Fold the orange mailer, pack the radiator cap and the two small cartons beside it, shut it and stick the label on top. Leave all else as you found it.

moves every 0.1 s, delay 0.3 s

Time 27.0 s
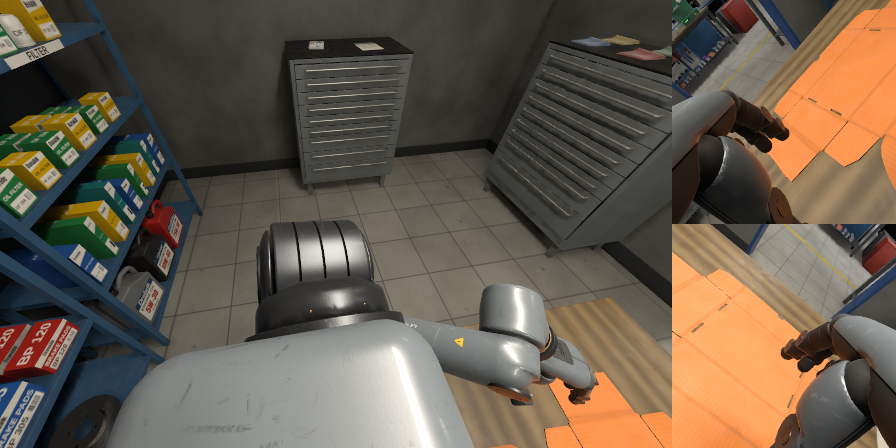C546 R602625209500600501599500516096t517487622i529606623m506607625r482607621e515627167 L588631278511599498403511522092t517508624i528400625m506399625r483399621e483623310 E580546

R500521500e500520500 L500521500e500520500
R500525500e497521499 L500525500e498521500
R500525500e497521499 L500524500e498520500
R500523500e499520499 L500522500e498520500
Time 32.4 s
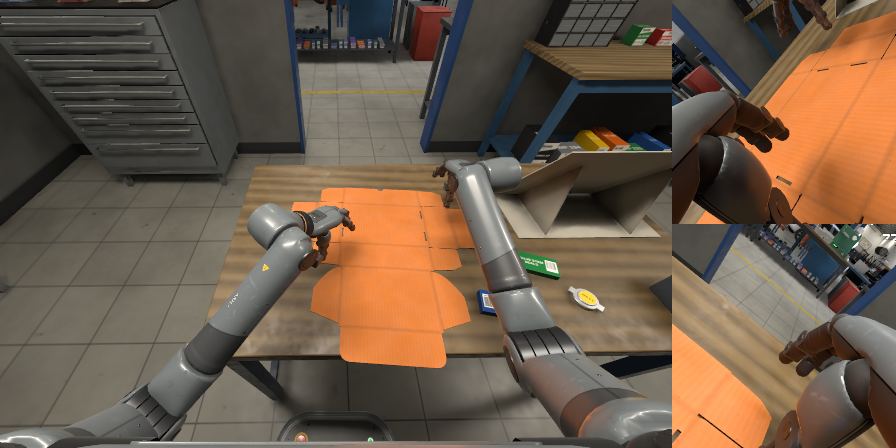C549 R582627398499597525497475597092t517492624i529601625m506601625r483601621e579610275 L499629350519597516438524425092t517508624i528400625m506399625r483399621e427622258 E500549

R505500508
hold
hold
R501516501 L500516501
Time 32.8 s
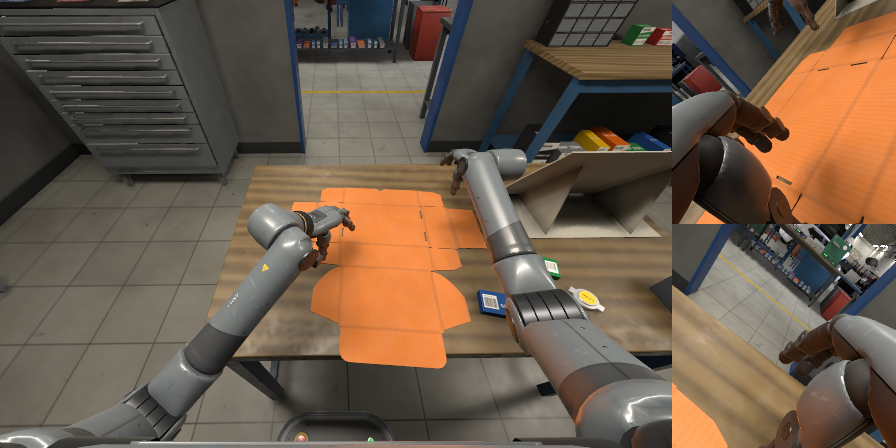C549 R590628411498595530497470595092t517492624i529601625m506601625r483602621e580601286 L499629350519597516438524425092t517508624i528400625m506399625r483399621e427622258 E500549

R502531502 L499532502
R502530501 L499530501
R501518500 L500519500
R500508499 L500508499
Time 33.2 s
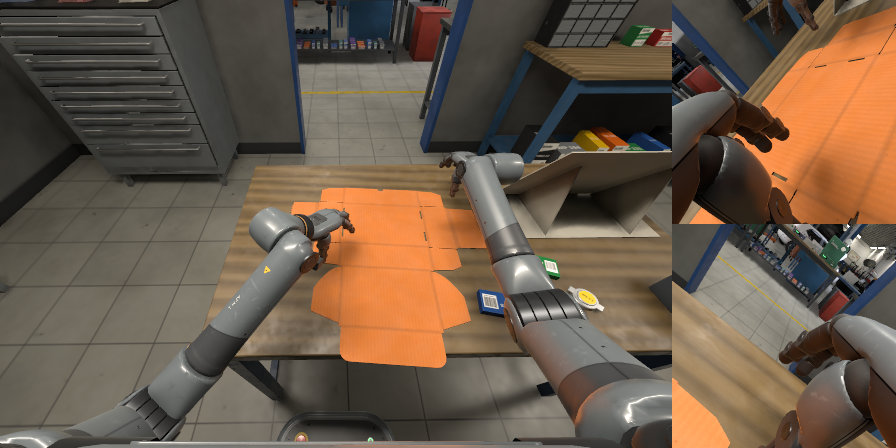C549 R591633412499595531497469595092t517492624i529601625m506601625r483601621e580601286 L499634350519597516438524425092t517508624i528400625m506399625r483399621e427622257 E500549

L500502499
R500500500
L500500500500500501500
hold
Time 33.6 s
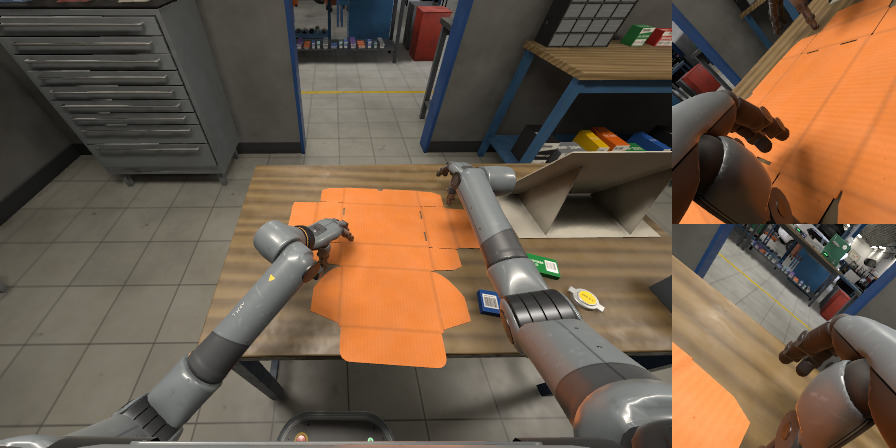C549 R591640412499595531497469595092t517492624i529601625m506601625r483601621e579602286 L499641351519597516438524425092t517508624i528400625m506399625r483399621e427623254 E500549

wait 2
R500500500 L500501500
R500502500
L500502500
R500502500
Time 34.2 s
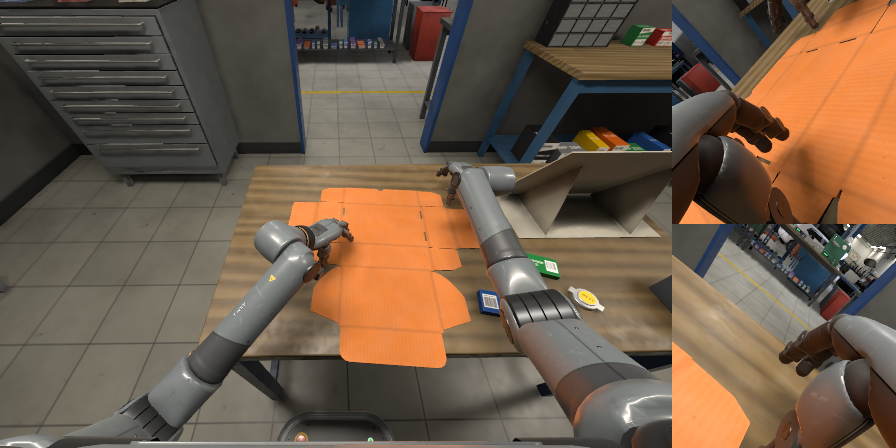C549 R591640412499595531497469595092t517492624i529601625m506601625r483602621e579602286 L499641351518597516438524425092t517508624i528400625m506399625r483399621e427623254 E500549

L500501499
hold
hold
hold
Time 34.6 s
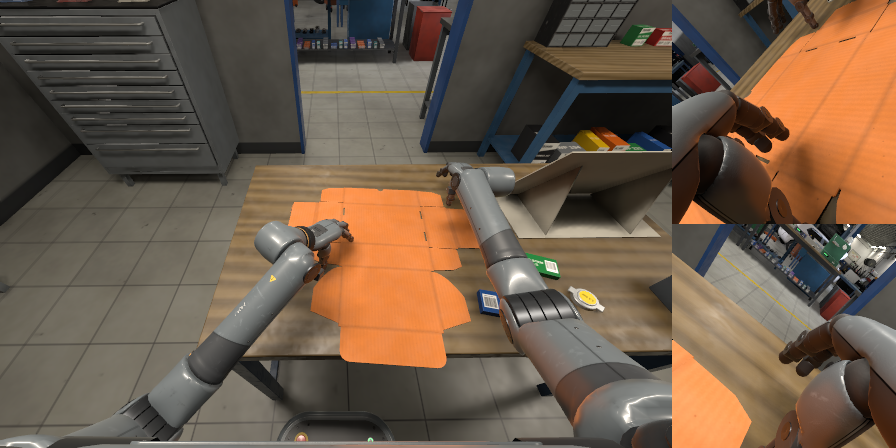C549 R591640412499595531497469595092t517492624i529601625m506601625r483602621e578602286 L499641351518597516438524425092t517508624i528400625m506399625r483399621e427623254 E500549

hold
R500501500 L500501500
R500502500 L500502500
R499502500 L500502500
hold
R500501500
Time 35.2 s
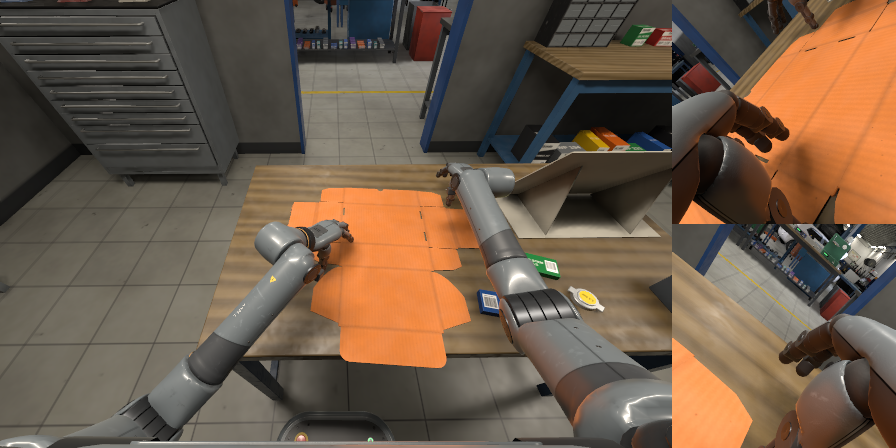C549 R591641412499595531497469595092t517492624i529601625m506601625r483601621e578602286 L499642350518597516438524425092t517508624i528400625m506399625r483399621e427623254 E500549

hold
hold
hold
L499502500
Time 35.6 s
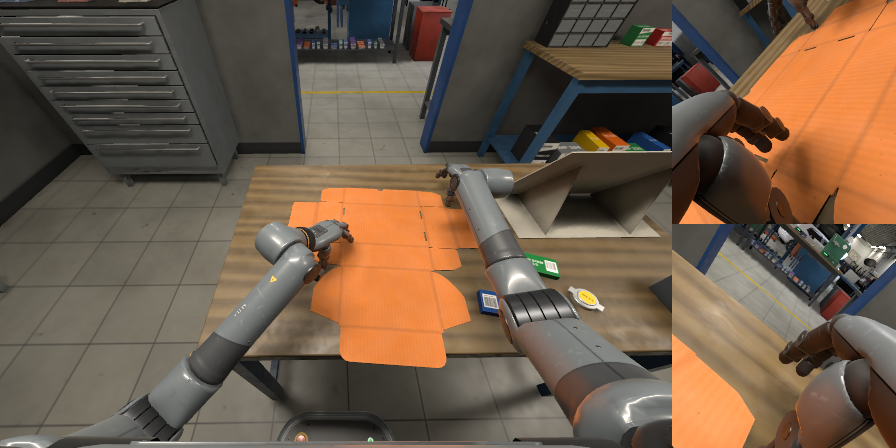C549 R591641412499595531497469595092t517492624i529601625m506601625r483602621e578602287 L499642351518597516438524425092t517508624i528400625m506399625r483399621e427623254 E500549

R500501500
R500502500
R500502500
R500503500
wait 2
R499503499 L502502502
R497503498501500499500 L507502504501500499500
R496503498 L510502505
R495504498 L511502506t501497501
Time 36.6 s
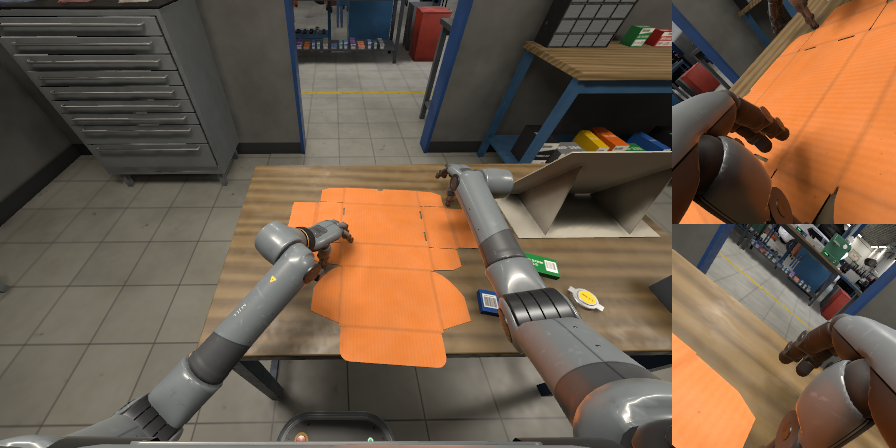C549 R591642412499595531497469595092t517492624i529601625m506601625r483601621e578602287 L499642351518597516438523425092t517507624i528400625m506399625r483399621e427623254 E500549

R495504497 L506502506501499499500
R493504494 L496502505
R488504492500499500500t502499500 L486502505t502494502
R482504491 L476502505
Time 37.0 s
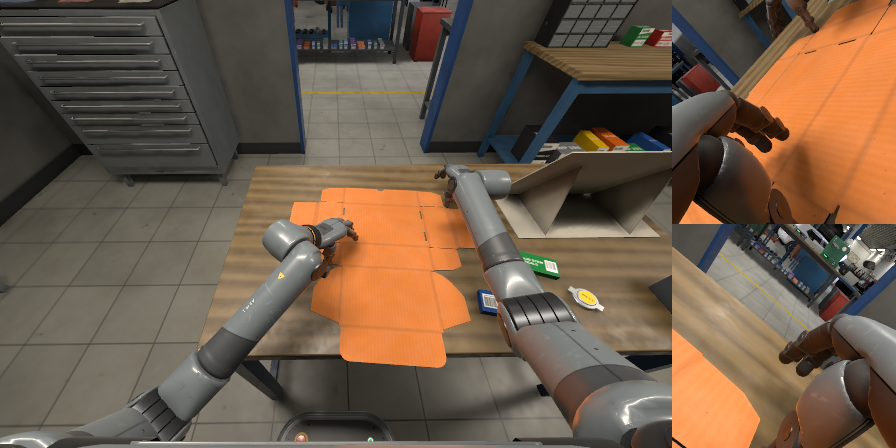C549 R589642411500595531497469595092t515493624i529601625m506601625r483601621e578603286 L503642353518597516438524425095t516511622i528400625m506399625r483399621e429623257 E500549

R479504488499499501500t503498500 L469502507502499499500t499496501
R480504481499498501500 L466503512
R481504476500497500500t504497499 L465503515502499499500t497498500
R481504475499497500500t504497499 L465503516502498499500
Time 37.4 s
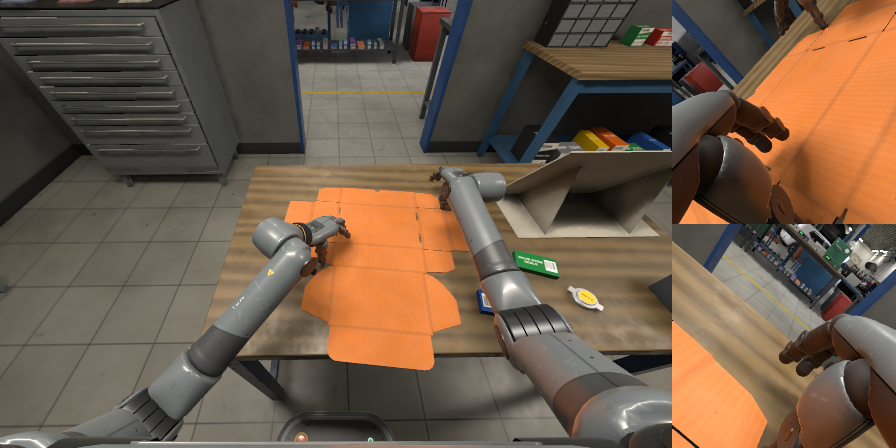C549 R584642408500595531495469595091t515494624i529601625m506601625r483601621e577606282 L496642355518597517439525425091t519507624i528400625m506399625r483399621e426622256 E500549

R480504474499496501500t504497499 L466503517502498499500t496499500
R479504472499494501500 L467503518502498499500
R480503470499491500500 L471503519502498499500t496500500
R484504466499489500500 L477503522503498499500
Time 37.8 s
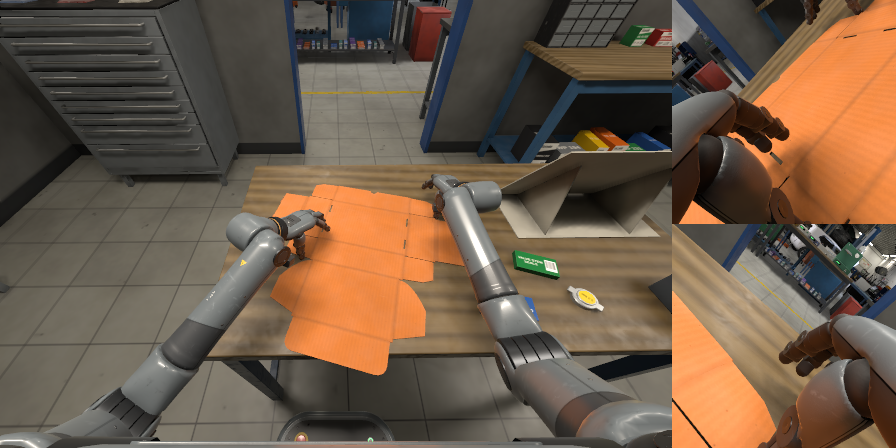C549 R576642398498595530491470595092t517493623i529601625m506601625r483602621e576613274 L481641361519596519441527424090t519506624i528400625m506399625r483399621e419620257 E500549

R487504463499487500500t502498499 L483502524
R489504462498487500500 L488502525503499499500
R489504462498487501500t501496498 L491502525504498499500
R486503462498486501500t501495498 L493502525503497499500
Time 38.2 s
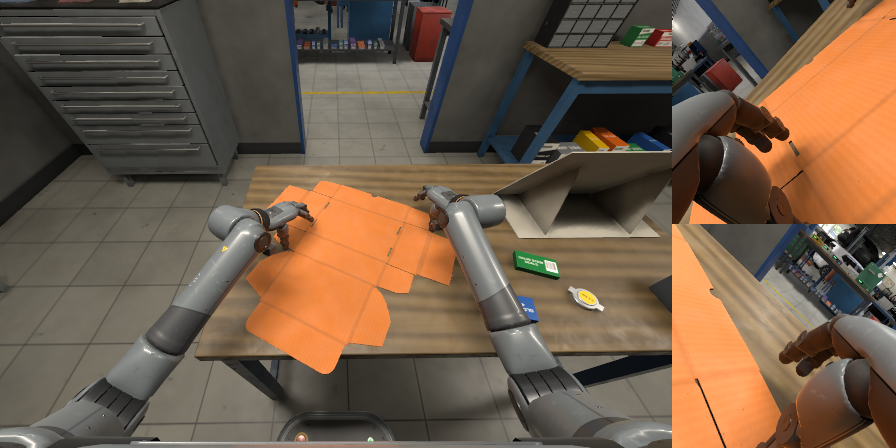C549 R568642384495596528477471593092t518493623i529601625m506601625r483601621e579617262 L471641370520596522444529423092t517508623i528400625m506399625r483399621e414617260 E500549

R485503462498486501500t501496498 L497503524503498499500
R487504462498487501500t500497499 L501502524503498499500
R487503462498487501500 L504502524503498499500t499496501
R485503463497486502500 L507502524504498499500t500495501
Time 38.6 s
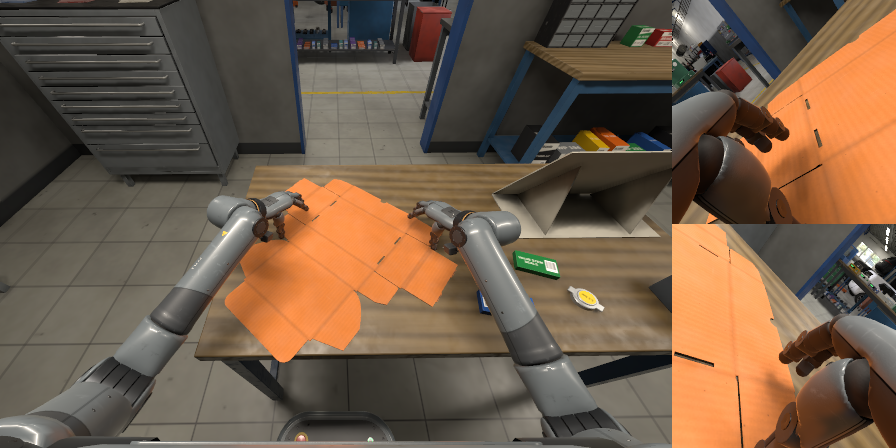C549 R562643367489596525459473587095t518489622i529601625m506601625r483601621e586618249 L467641380520595525446532422093t516509623i528400625m506399625r483399621e415615266 E500549

R484503463497486502500 L509503523504498499500
R482503464497487502500t501499499 L510503522504498499500
R480503464497487502500 L512503521504499499500t501494502
R478503465497486503500 L514503520504501500500t502494502
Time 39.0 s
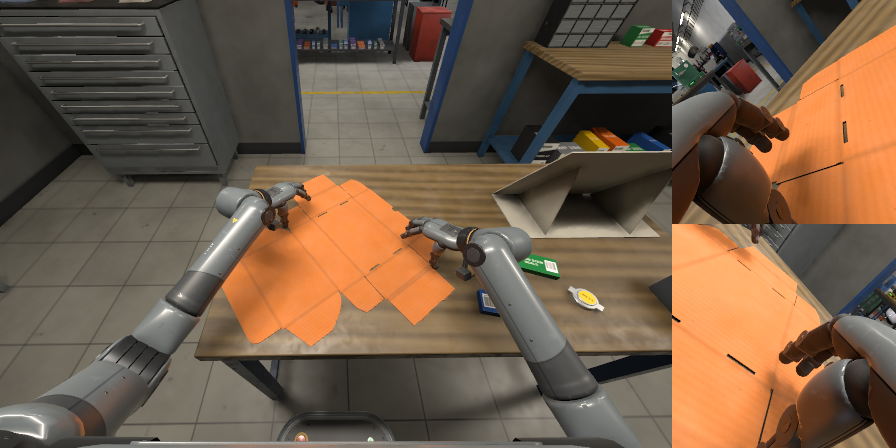C549 R556643351484597520443475578096t517488621i529601625m506601625r483602621e592616238 L470640390520594529449535421094t515509623i528400625m506399625r483399621e419613274 E500549

R477503466498486503500 L516503518505502500500t502494502
R475502467498487503500 L518502517505502500500
R474502468498487503500 L519503516505502500500t502495502
R472503470498487503500 L519503516505502500500
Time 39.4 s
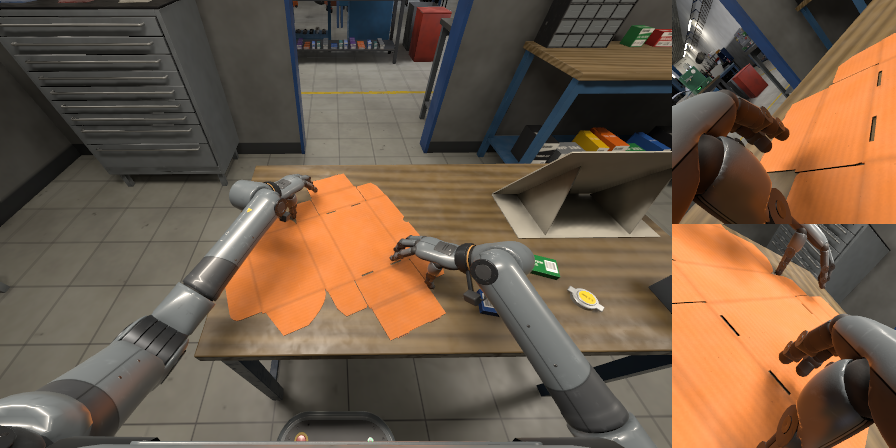C549 R547643335478597513429475566096t516487620i529601625m506601625r483602621e596613230 L475640399519593532449538423092t515508623i528400625m506399625r483399621e425611280 E500549

R470503471498487503500t502501501 L520503514505502500500
R469502473498487503500 L521503513505502499500t503496501
R468502474497487503500 L522503512504502499500
R467502476497487503500 L523503510504503500500t503497501
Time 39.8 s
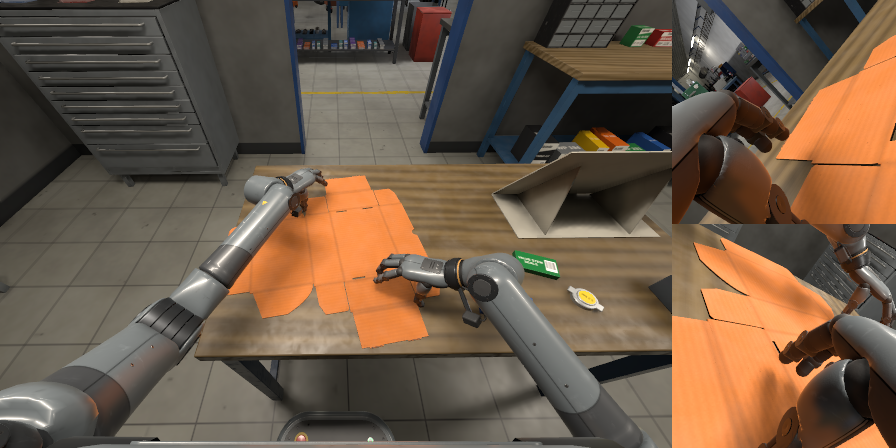C549 R536643321474596506418475551096t515486619i529601625m506601625r483601621e597611225 L483639406520591537446542427091t516506624i528400625m506399625r483399621e430608287 E500549

R466502478498487503500t503503502 L524503509504503500500
R465502479498487504500 L524503507504502500500t503498500
R465501482499489504500 L525504506504502500500t503499500
R465502485500492504500 L525504505504502500500
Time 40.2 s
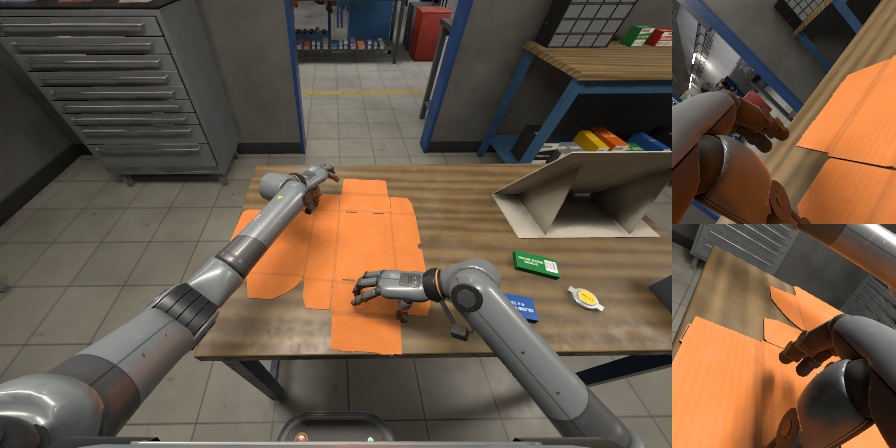C549 R522643310471596498410474535096t516484619i529601625m506601625r483601621e598612226 L492639410521589541443545431090t516506624i528400625m506399625r483399621e436605291 E500549

R464501487502495505500 L526504503503502500500t503500500
R464501490503497506500 L526504502503502500500t503500500
R464501492504498506500t501506503 L526503501503502500500
R464502495504498505500 L527504499503502500500t504501501
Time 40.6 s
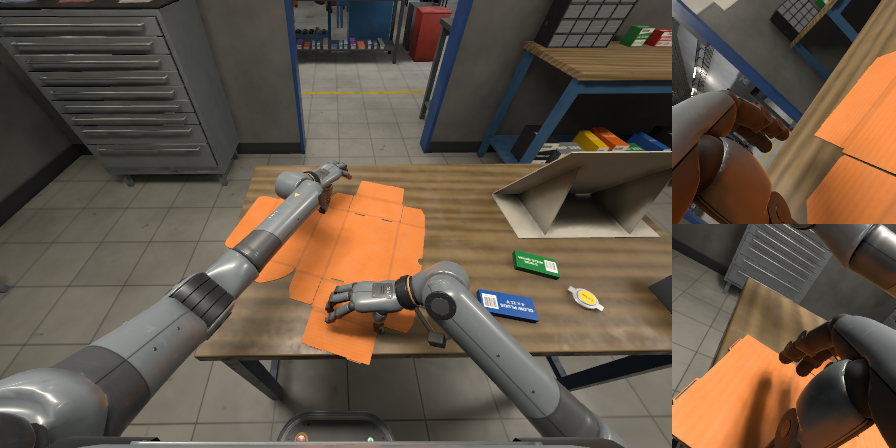C549 R507643303469595493407471521096t517482618i529601625m506601625r483602621e595614231 L503638412521587544440547436090t516505624i528400625m506399625r483399621e443602295 E500549

R463502497504498505500t500507503 L526503497503502500500
R463501499504498506500t499507503 L525503496503503500500
R463501502504498506500t498508504 L525504494503503500500t504502500
R463502504504498506500 L525504493502502500500
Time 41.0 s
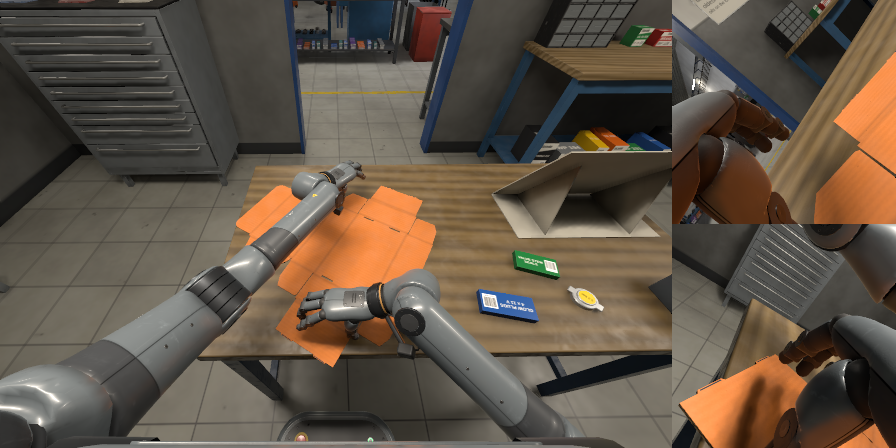C549 R491642300465594497407466516096t518480617i529601625m506601625r483601621e589618233 L514638412521586547437549440090t516506624i528400625m506399625r483399621e450599296 E500549

R467502506504498506500t497507503 L524503492502502500500t505503500
R472502507504498505500 L520503492502501500500
R477502507503498505500t496507503 L516503493502501500500t505504499
R480502507503498505500t496507503 L513504493
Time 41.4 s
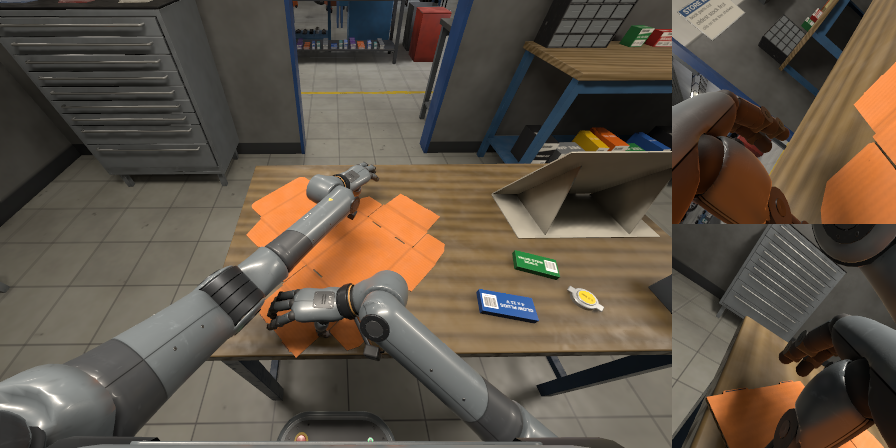C549 R476641301460592501409460511096t518480617i529601625m506601625r483602621e580622238 L524638410522584549434550444090t516506624i528400625m506399625r483399621e456599296 E500549

R486503505t495506503 L509504495t504505499
R493503504 L504504497500500499500t504506499
Rt496505502 Lt504507498
hold
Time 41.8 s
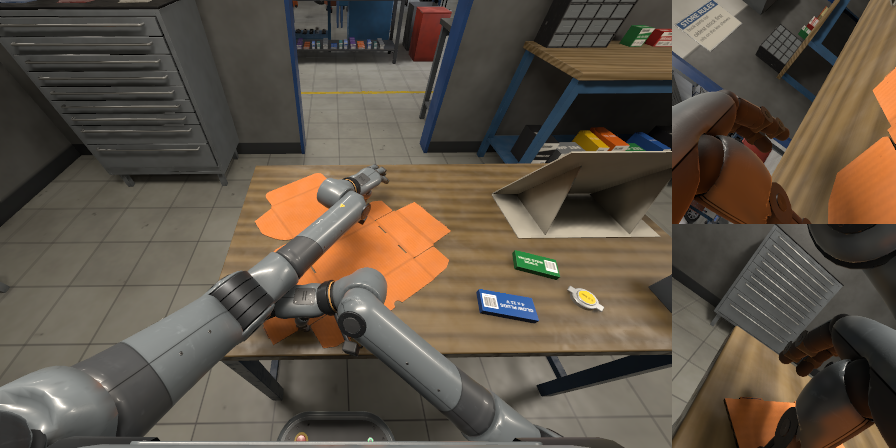C549 R468640303457590503410456507096t517483618i529601625m506601625r483602621e574624243 L530638407522583551432551447089t517505624i528400625m506399625r483399621e460599294 E500549

Rt496504501 Lt503508498
Lt503508498
Lt503509498e493498504
Le488497507
Lt503509498e489497506
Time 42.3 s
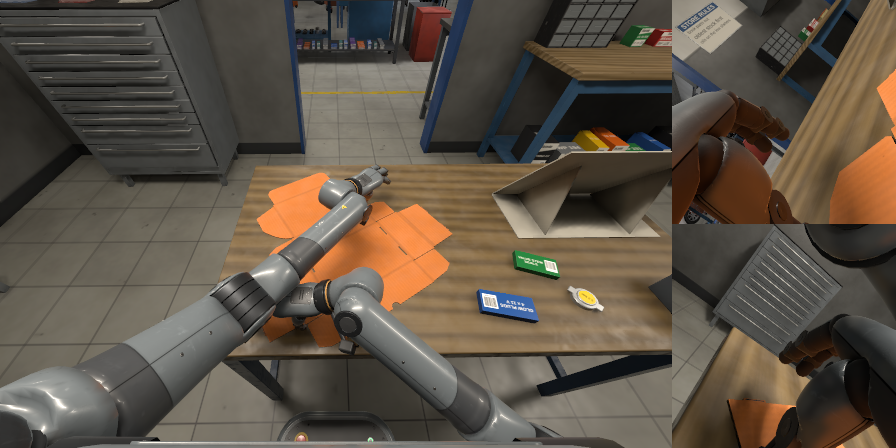C549 R466640304456590503411456507096t516484619i529601625m506601625r483601621e573624243 L532638406523583551432551447089t517505624i528400625m506399625r483399621e461600293 E500549

Lt503510497e491496506
R502501502 L497501500
R508493502 L494491499
R516485504 L492478497t502509497e478502503
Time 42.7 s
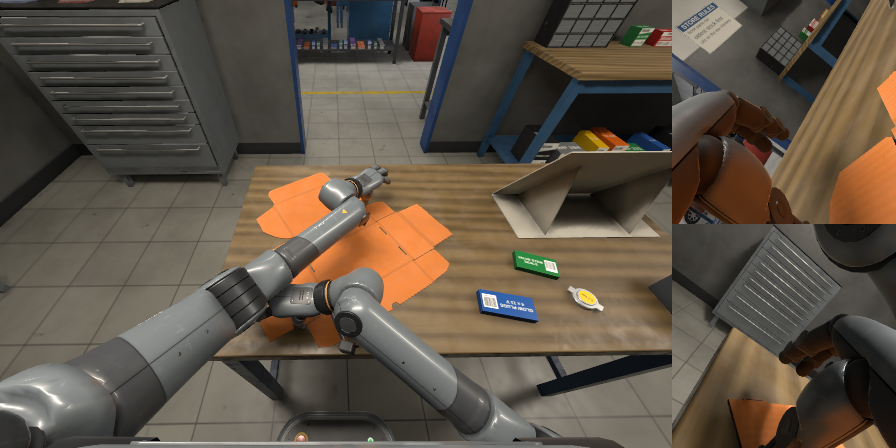C549 R466640303456590503411456507096t516485619i529601625m506601625r483601621e573624243 L532638406523583551432551447089t517505624i528400625m506399625r483399621e457598296 E500549

R526482505t499501501 L488468495t500503499e471501503
R535484507500501500500t503503503 L484465491t498495502
R542486513500504499500e522492493 L477466487499499500500t497493502e468505495
R545489518499507498500t503503502 L471471484498497500500
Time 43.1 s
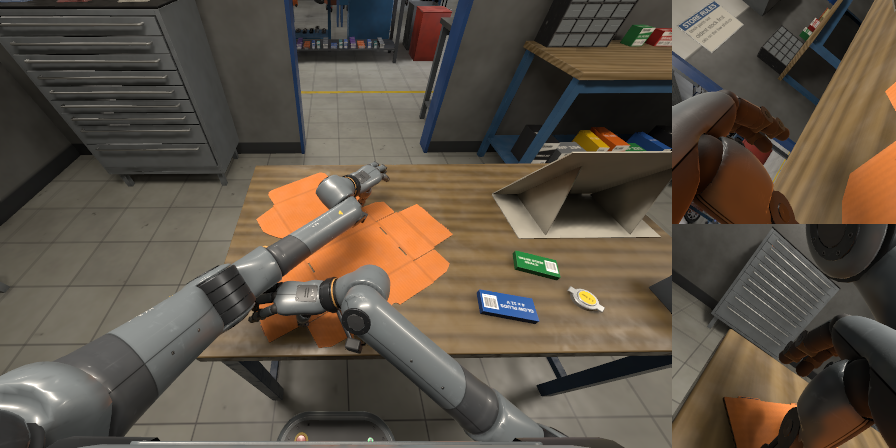C549 R470637304455589504411455507096t513488620i529601625m506601625r483601621e576623243 L530633405523583551432551447096t520514622i528400625m506399625r483399621e451598297 E500549

R545492522498510497500 L464482481497492499500
R544493524498512496500 L459492479495487498500
R543493525498512496500 L455499477494484498500
R543494525498512496500e511494495 L454501476494484498500
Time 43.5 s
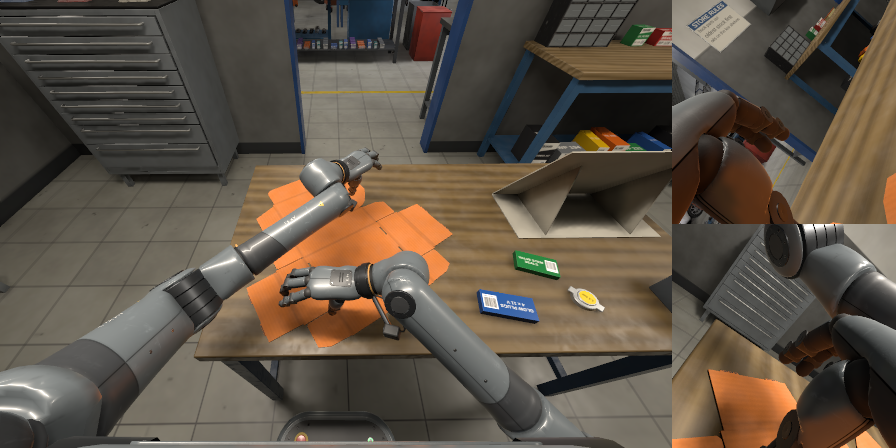C549 R487631309456590506411456512093t516492623i529601625m506601625r483602621e585619240 L520619400522584551434551445093t517508623i528400625m506399625r483399621e436600295 E500549

R544494525498512496500e510494496 L453503476495484498500
R544494525499512496500e510493498 L453503477495484498500
R543494526499512496500e510494501 L453503477494484498500
R540495528498512496500e508495506 L454503476494484498500
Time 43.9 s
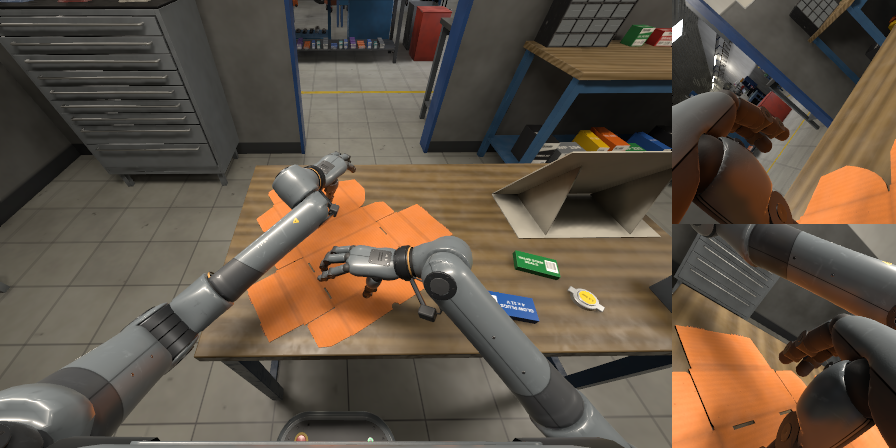C549 R507628320463592510413461530092t517493624i529601625m506601625r483601621e592616237 L500617390514587548449548428092t517508623i528400625m506399625r483399621e427610283 E500549

R535496533499510497500 L455503476494484498500
R530499538499508497500 L459504474494484498500
R525501544499507497500 L468507470493483498500
R522503547500506498500 L478510467493482498500
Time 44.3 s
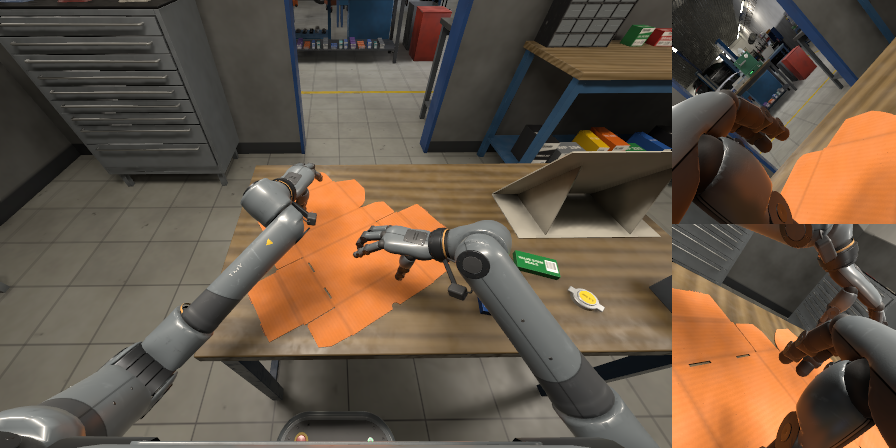C549 R526625332470594514418467546092t517493624i529601625m506601625r483601621e596613238 L479618380506590543470543415092t517508623i528400625m506399625r483399621e421616269 E500549

R520503547500506498500 L485511464493482498500
R520503547500507498500 L490512461493482498500
R520503547500507498500 L491513461493482498500
R520503547500506498500 L491513461493482498500
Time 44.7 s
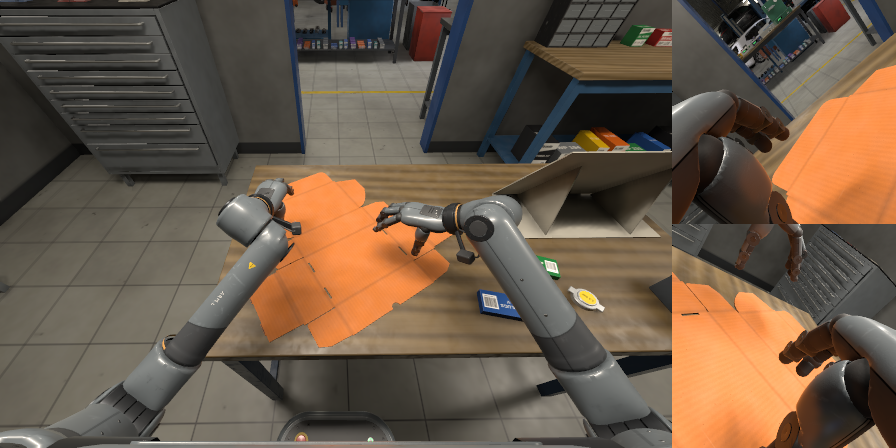C549 R539625350475596515422471555092t517493624i529601625m506601625r483601621e597611250 L464620366500593536495535407092t517508623i528400625m506399625r483399621e420620257 E500549

R520504548500506498500 L491513461493482498500
R520504548500506498500 L493512466494484499500
R519503547500506498500 L496507481496491500500
R519503547500506498500
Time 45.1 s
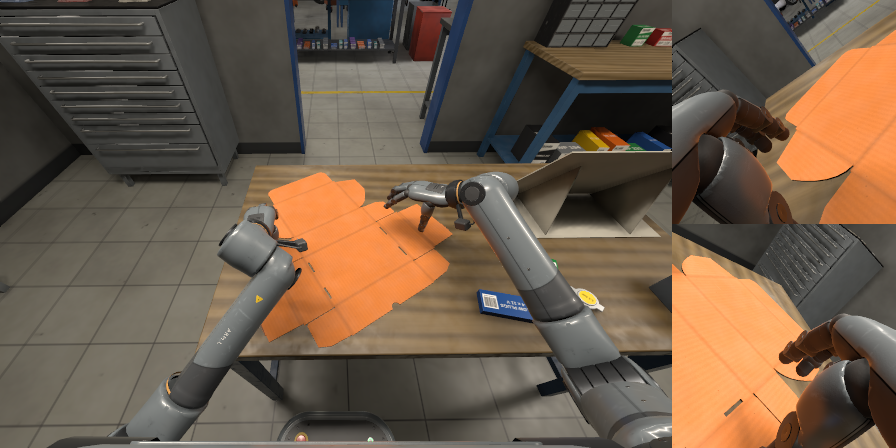C549 R548627371479596516427473563092t517493624i529601625m506601625r483601621e595607265 L459625349495597526522526406092t517508623i528400625m506399625r483399621e425624244 E500549

R519504548500506497500
R517504542500506497500
R509502523
hold
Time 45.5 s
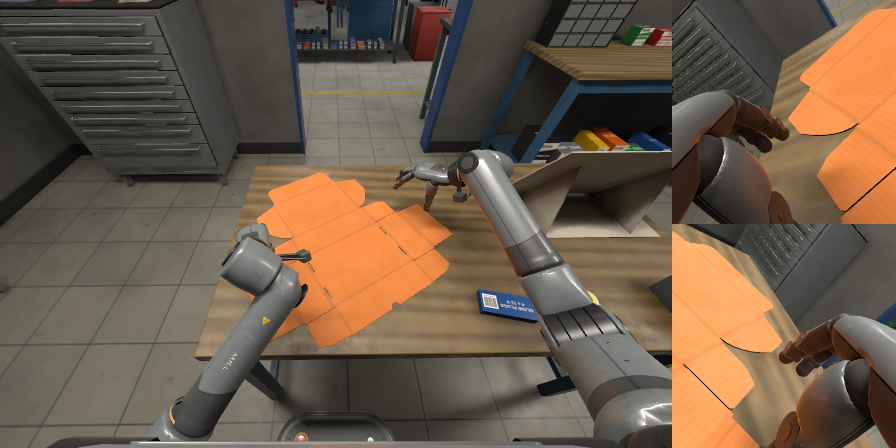C549 R557628392482597516432476570092t517493624i529601625m506601625r483602621e590599281 L457628340493598520536521409092t517508623i528400625m506399625r483399621e429625237 E500549

R500500499
hold
R501501500 L501500500 B498500501
B488500501
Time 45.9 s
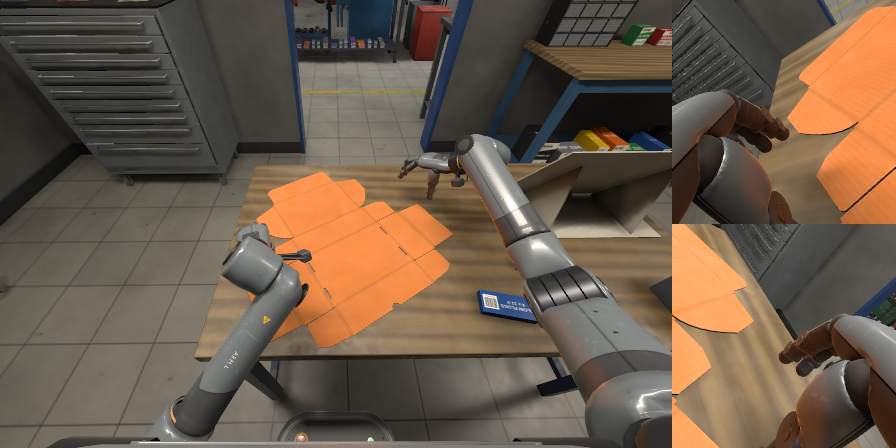C549 R562629403485598516436478573092t517493624i529601625m506601625r483601621e586593290 L457629340493598519535520409092t517508623i528400625m506399625r483399621e429625237 E500549

L500500499 B474500500
B466500499
B469500499
B482500500
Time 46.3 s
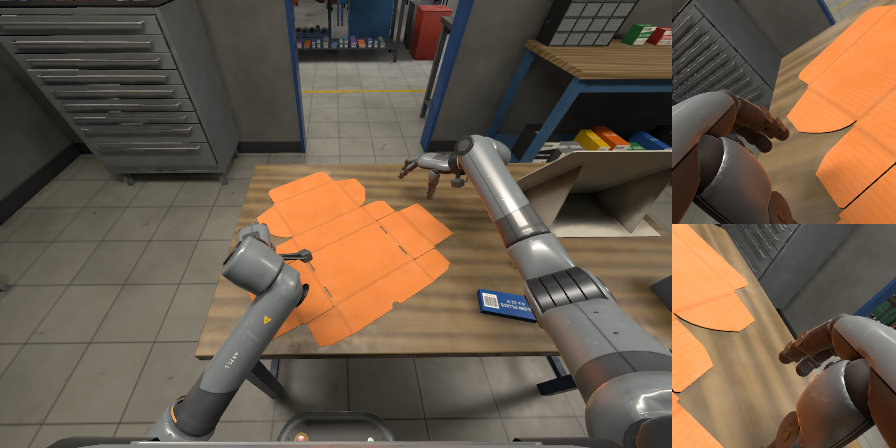C549 R562630402486598517436478573092t517493624i529601625m506601625r483602621e586593288 L457629339493598519535520409092t517508623i528400625m506399625r483399621e429625236 E500549

hold
hold
hold
hold
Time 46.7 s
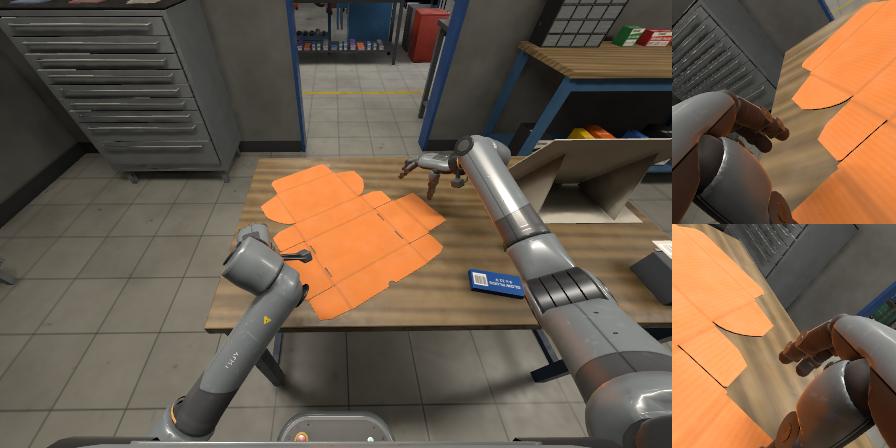C548 R562628404486597518436477573092t517493624i529601625m506601625r483601621e586593293 L457628341493598520535521409092t517508623i528400625m506399625r483399621e429626240 E500549

hold
hold
hold
hold
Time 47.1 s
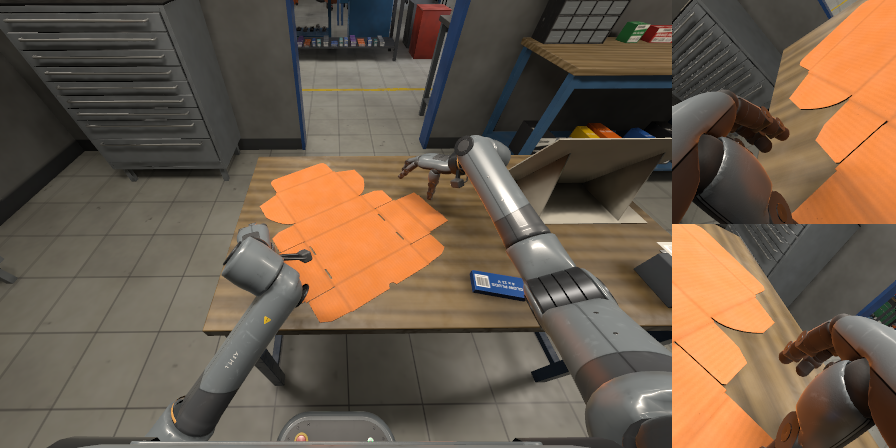C549 R562629403486597517436478573092t517493624i529601625m506601625r483601621e586593290 L457629340493598519535520409092t517508623i528400625m506399625r483399621e429625237 E500549

hold
R497505499497500494500 L500505501494500500500
R494512500493501489500 L501512504487500500500
R492516502492502487500 L501515507485500499500e503499526
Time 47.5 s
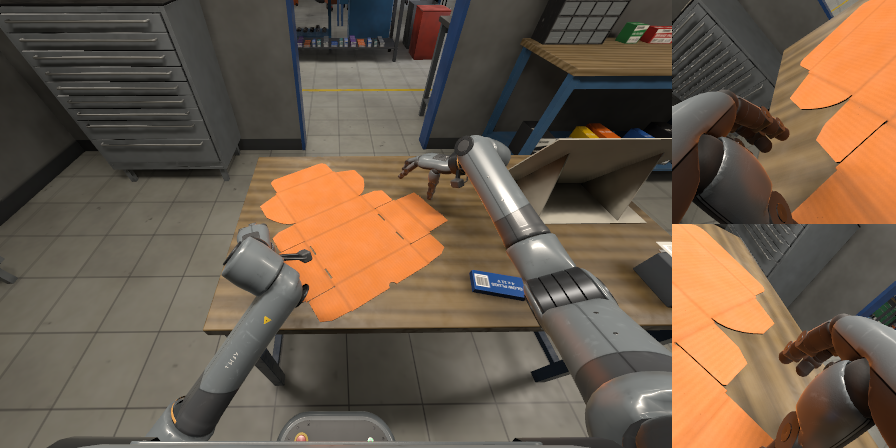C549 R562629403486597517436478573092t517493624i529601625m506601625r483601621e586593290 L457629339493598519535520409092t517508623i528400625m506399625r483399621e429625237 E500549

R492516502492501486500 L501515506485500499500e496497527
R493514501493501487500 L500514504487500500500e499497522
R495514500494501490500 L501514503490500500500e503498514
R497516500 L501516501494500500500
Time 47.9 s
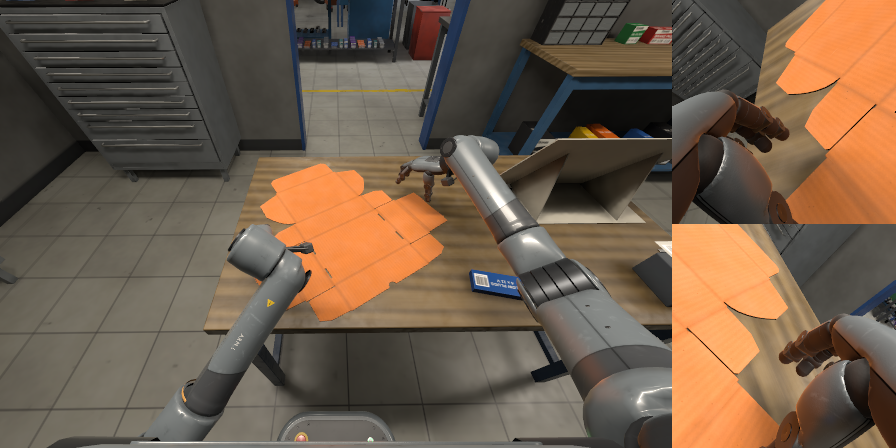C549 R561634403499600509435492575092t517493624i529601625m506601625r483601621e583591293 L457633341493600504536506407092t517508623i528400625m506399625r483399621e431625244 E500549

R500516500499500498500 L500516500
R500510499 L500510500
hold
hold
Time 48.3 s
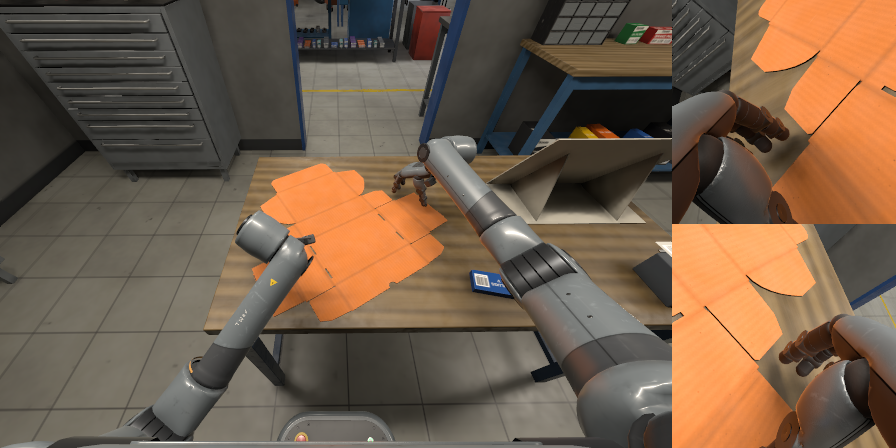C549 R559641403513599500436508576092t517493624i529601625m506601625r483601621e578588298 L458640342493599488536492407092t517508623i528400625m506399625r483399621e431624251 E500549

R500500500
hold
R500501500 L500501500
R500501500
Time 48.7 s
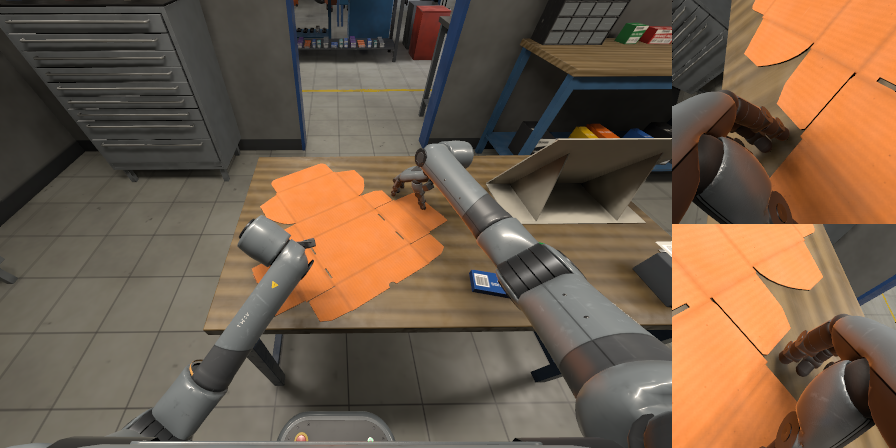C549 R559643403514599500436509576092t517493624i529601625m506601625r483601621e577589298 L458643342493599488536491407092t517508623i528400625m506399625r483399621e431625250 E500549

R500501500 L500502499
R500501500
R500501500 L500501500
hold
